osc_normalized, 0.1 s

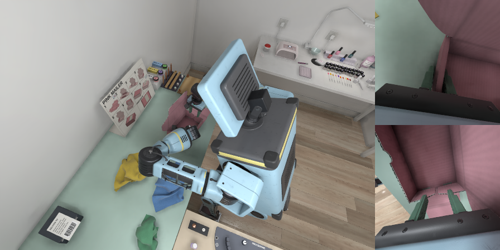R 441 -178 76, 1 1 -100, 100 -5 1, 49. L 452 32 22, 53 -2 -85, -3 -100 0, 20. Base. Camera 145 529 1037, 24 -51 -82, -85 -52 8

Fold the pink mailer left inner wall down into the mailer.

[0.000, 0.000, 0.000, 0.000, 0.000, 0.000, 0.08, 0.000, 0.000, 0.000, 0.000, 0.000, 0.000, 0.57, 0.000, 0.000, 0.000]
